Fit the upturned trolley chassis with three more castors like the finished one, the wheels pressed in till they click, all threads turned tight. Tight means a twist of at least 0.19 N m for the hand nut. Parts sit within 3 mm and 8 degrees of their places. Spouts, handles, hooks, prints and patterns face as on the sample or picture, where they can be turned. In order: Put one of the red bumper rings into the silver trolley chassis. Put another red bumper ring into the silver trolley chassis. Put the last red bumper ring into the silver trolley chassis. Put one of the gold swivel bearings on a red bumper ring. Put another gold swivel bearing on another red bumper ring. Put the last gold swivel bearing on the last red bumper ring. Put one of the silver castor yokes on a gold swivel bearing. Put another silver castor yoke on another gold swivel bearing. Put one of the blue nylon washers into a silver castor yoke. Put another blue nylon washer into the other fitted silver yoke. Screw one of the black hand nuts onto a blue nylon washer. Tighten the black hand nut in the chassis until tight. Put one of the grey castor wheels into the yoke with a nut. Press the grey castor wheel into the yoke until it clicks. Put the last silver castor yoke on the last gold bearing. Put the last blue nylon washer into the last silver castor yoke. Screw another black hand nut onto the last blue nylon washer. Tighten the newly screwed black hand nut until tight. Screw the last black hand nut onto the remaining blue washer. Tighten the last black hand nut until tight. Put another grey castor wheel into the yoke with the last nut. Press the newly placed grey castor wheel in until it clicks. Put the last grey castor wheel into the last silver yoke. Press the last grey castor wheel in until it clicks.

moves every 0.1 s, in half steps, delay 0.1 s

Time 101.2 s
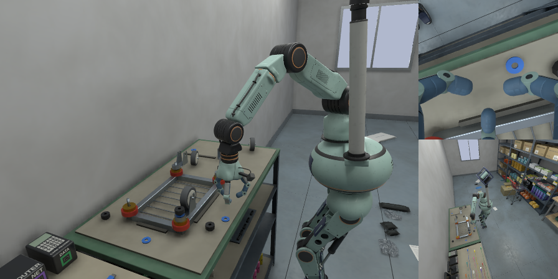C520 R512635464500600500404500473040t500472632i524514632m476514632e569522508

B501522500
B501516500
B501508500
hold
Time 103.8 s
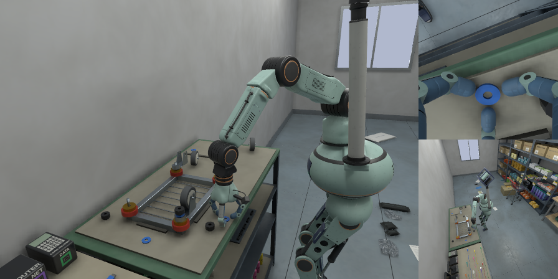C520 R507650456500600500404500473031t500478632i520512632m480512632e560532495

Rt500499499i498499498m502499498
Rt500500498i496498497m504498497
hold
Rt500502499i496498499m504498499
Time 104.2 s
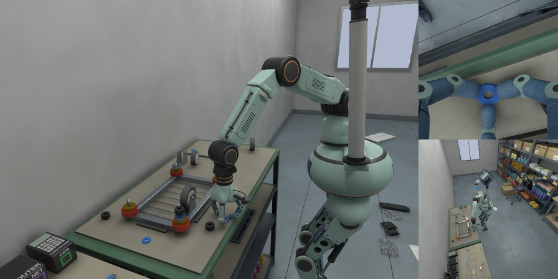C520 R507650456500600500404500473023t500480632i517509632m483510632e560532495

hold
hold
R500494500
R500486503
R498468504m503497498
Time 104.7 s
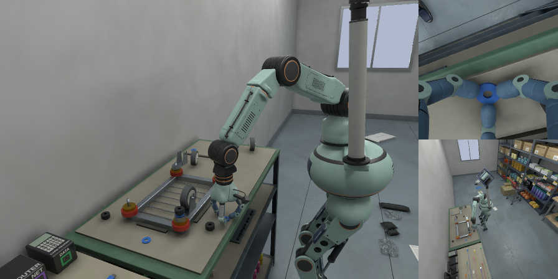C520 R507649456500600500404500473022t500480632i516509632m484510632e560531496

R498454510i497498498
R497444535
R495442568
R494450588500502500500
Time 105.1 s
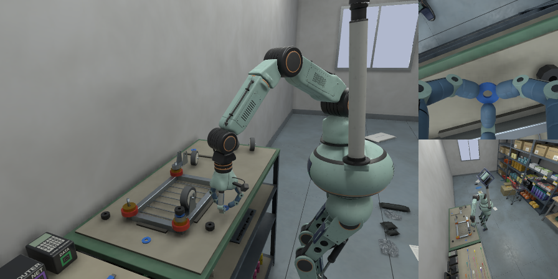C520 R507639462500600500404500473022t500480632i516509632m484509633e562524499

R494460596
R492464597
R491466596
R491464599
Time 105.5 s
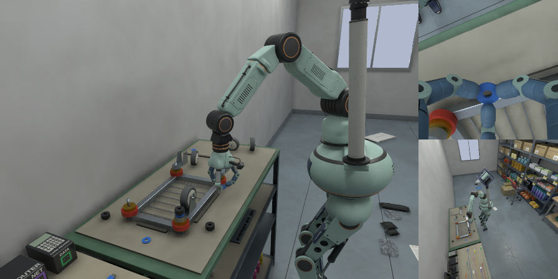C520 R505630482500600499403500474022t500480632i516509632m484509633e564513512

R492464600503502500500
R492466597
R494468593500502500500
R494474576
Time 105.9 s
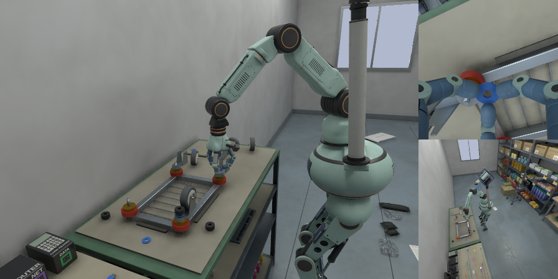C520 R504623504500600500403500475022t500480632i516509632m484509633e567506524

R495482556t500503499i498497498
R497492530
hold
hold
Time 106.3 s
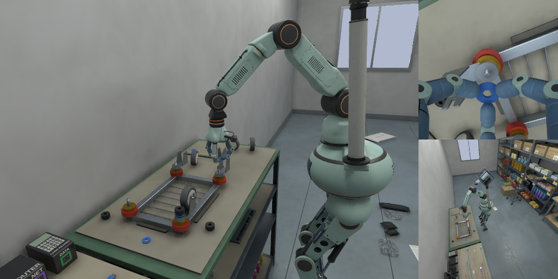C520 R504620514500600499403499476022t500480632i517508632m483509632e569503530

R500500500
R500504500
R500522500
R501540499501500501500
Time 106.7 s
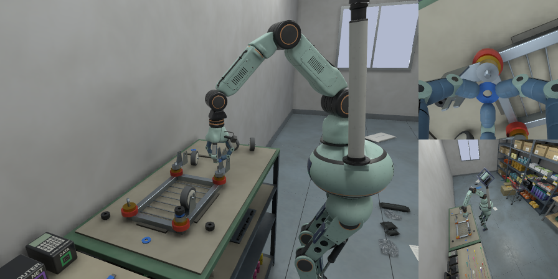C520 R503620514500600500403500476022t500480632i517508632m483509632e569503530

R501540499
R501528499
R500520500499500501500
R500514500
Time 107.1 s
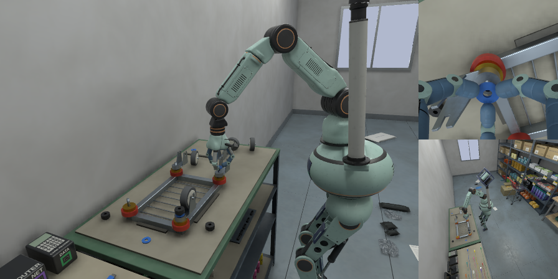C520 R504628514499600500403499476022t500480632i517508632m483509632e566506529

R500510500
R500508500
R500506500
hold
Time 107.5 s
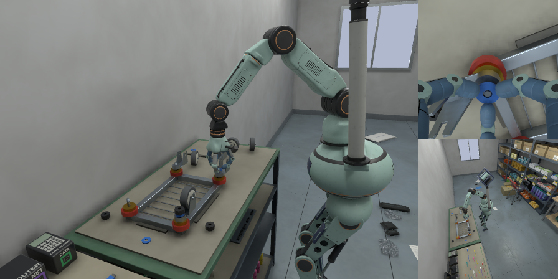C520 R504630514499600500403499476022t500480632i517508632m483509632e565507529

Rt500503498m503497498
hold
hold
R500504500
R500510500
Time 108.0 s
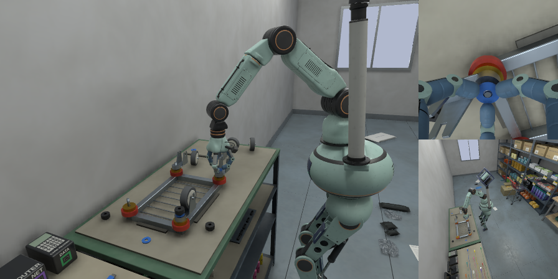C520 R504630514499600500403499476022t500480632i517508632m483509632e565507529

R500512500
R500510500
R500506500
hold
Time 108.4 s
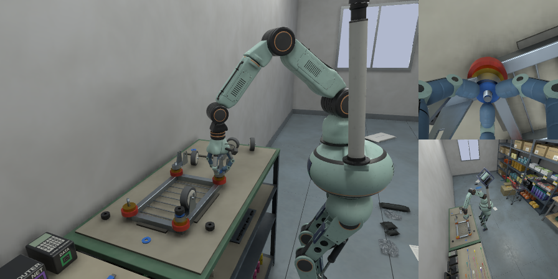C520 R504632514499600500403499476022t500480632i517508632m483509632e564509529

hold
Ri498499499m502498499
R500498500t500501500i499500500m501499500
Rt500499500i501501500m499501500
